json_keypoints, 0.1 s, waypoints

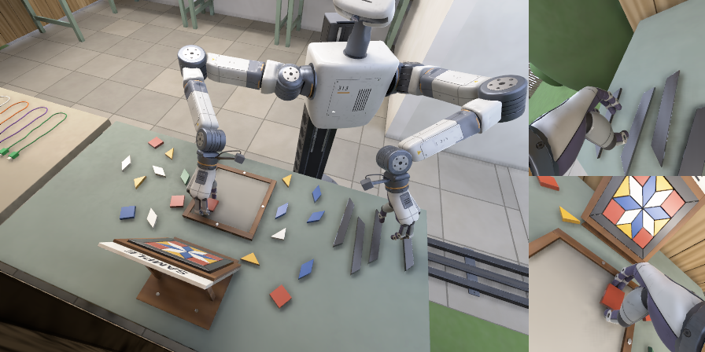R 404 -529 23, 0 2 -100, 90 -44 0, 48, tips 15 14 124, 24 77 126, 6 77 125, -10 42 56, -22 42 51. L 568 19 64, 0 0 -100, -93 -37 0, 42, tips 15 -18 124, 24 -76 125, 6 -76 125, -10 -41 66, -21 -39 60. Base. Camera 908 -419 786, -62 9 -78, 11 99 3
{"right": {"points": [403.8, -531.2, 142.6, 373.8, -514.2, 22.8, 435.0, -544.0, 22.5], "thumb": [14.7, 13.7, 124.5], "index": [23.7, 76.9, 125.5], "middle": [6.3, 76.7, 125.0], "ring": [-10.4, 42.1, 56.3], "little": [-22.0, 42.1, 51.0]}, "left": {"points": [568.4, 19.3, 183.7, 539.6, 7.5, 63.7, 597.4, 30.7, 63.7], "thumb": [15.0, -18.4, 124.1], "index": [23.8, -75.8, 125.4], "middle": [6.0, -75.6, 125.3], "ring": [-9.5, -40.6, 66.1], "little": [-21.3, -39.2, 59.6]}, "base": [0.0, 0.0, 0.000]}

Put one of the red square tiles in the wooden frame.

{"right": {"points": [403.9, -531.2, 142.6, 371.4, -513.1, 22.8, 437.5, -545.2, 22.5], "thumb": [14.7, 12.7, 124.5], "index": [23.7, 81.2, 125.5], "middle": [6.3, 80.9, 125.0], "ring": [-10.4, 40.6, 62.0], "little": [-21.4, 40.4, 55.1]}, "left": {"points": [568.1, 18.7, 184.1, 539.2, 7.3, 64.1, 597.1, 30.3, 64.1], "thumb": [15.1, -19.1, 124.2], "middle": [6.0, -75.8, 125.3], "ring": [-9.6, -40.8, 66.1], "little": [-21.4, -39.1, 58.9]}, "base": [0.1, 0.2, 0.000]}
